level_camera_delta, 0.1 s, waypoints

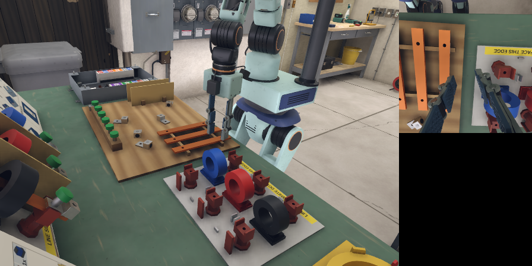R 77 392 734, 0 100 -1, 76 0 -65, 41. Base. Camera 491, 3 48 87, 100 -5 0

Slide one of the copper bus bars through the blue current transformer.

R493514536500525500501 B500500500
